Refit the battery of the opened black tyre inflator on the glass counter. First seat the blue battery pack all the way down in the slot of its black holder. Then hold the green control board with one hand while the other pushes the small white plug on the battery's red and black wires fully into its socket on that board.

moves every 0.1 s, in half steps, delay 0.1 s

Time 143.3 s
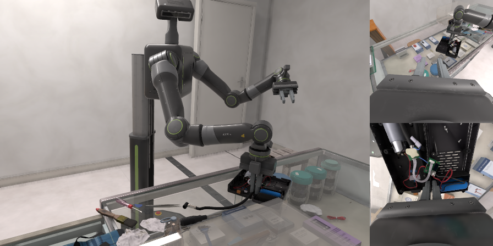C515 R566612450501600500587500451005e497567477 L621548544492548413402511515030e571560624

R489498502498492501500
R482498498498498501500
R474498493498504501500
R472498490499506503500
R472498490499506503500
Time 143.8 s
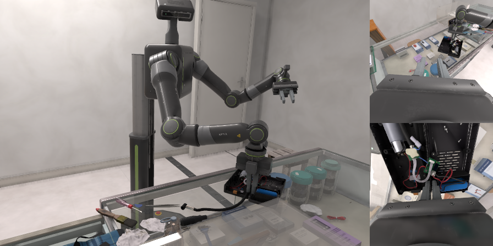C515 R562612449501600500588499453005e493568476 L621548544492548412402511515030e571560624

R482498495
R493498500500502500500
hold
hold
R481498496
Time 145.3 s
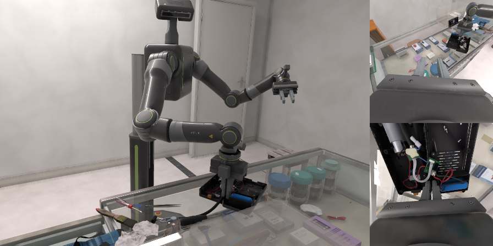C515 R539612440501600501586499448005e470560467 L621548544492548412402511515030e571560624

hold
hold
hold
R499498506499504503500
R500498507499508503500
R500498507498510501500
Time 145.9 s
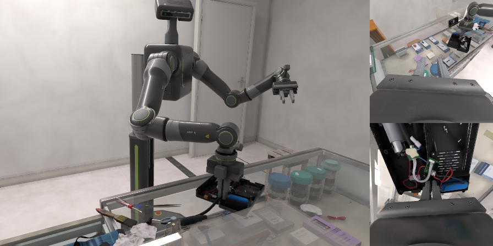C515 R537612439501600501585500447005e468558466 L621548544492548413402511515030e571560624

R497498507498510501500
R496498505498510501500
R496498505498510501500
R495498503498510501500
R495498503498510501500
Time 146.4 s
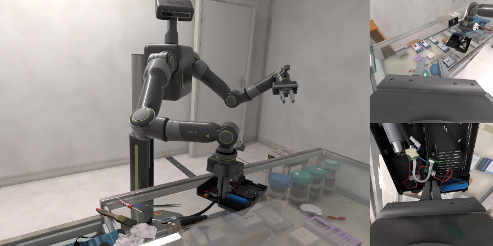C515 R537612441501600500580500439005e467558466 L621548544492548412402511515030e571560624

R495498503500510500500
R495498503500510500500
hold
hold
R496498505501506502500
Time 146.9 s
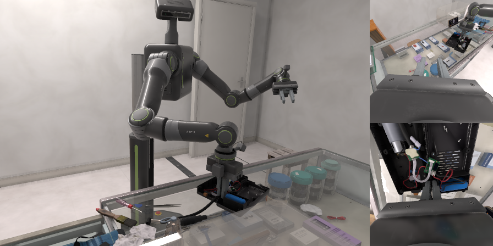C515 R536612441501600500575499434005e466558466 L621548544492548413402511515030e571560624

R497498507501512502500
R498498508500512500500
R500498507500512500500
R499498506500512500500
R497498507500512500500
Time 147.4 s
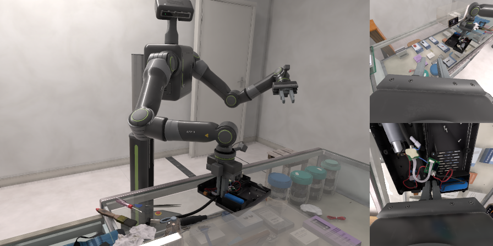C515 R536612442500600500569500427005e466558466 L621548544492548413402511515030e571560624

R494498506500512500500
R493498504500512500500
R495498503500512500500
R495498503500510500500
hold
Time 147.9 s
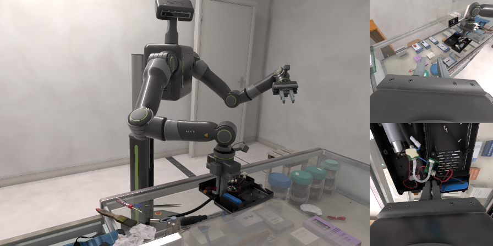C515 R536612442501600500560500420005e465558466 L621548544492548412402511515030e571560624

hold
R497498502501502502500
hold
hold
R506498508498504501500
R510498515498506501500
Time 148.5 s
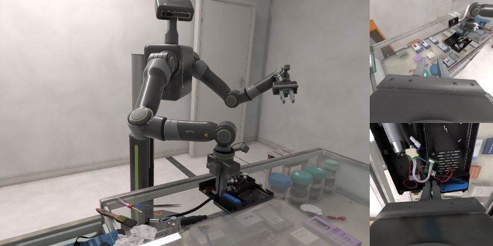C515 R535612443500600500558500419005e465558466 L621548544492548413402511515030e571560624

R515498519500504500500
R515498519500504500500
R509498513
hold
hold
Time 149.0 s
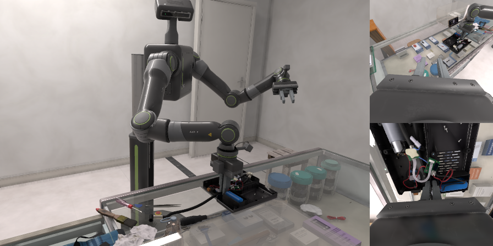C515 R539612446500600500555499417005e468561468 L621548544492548412402511515030e571559624

hold
R493498500 L497498502
R489498495
R484498491500498500500
R484498491
R484498491
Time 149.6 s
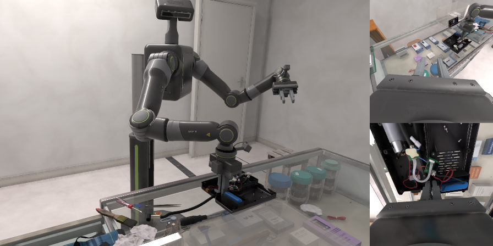C515 R537612445500600500556499417005e467560467 L621548544492548412402511515030e571560624

R487498492500498500500
hold
R496498501
hold
hold
R493498497501496502500
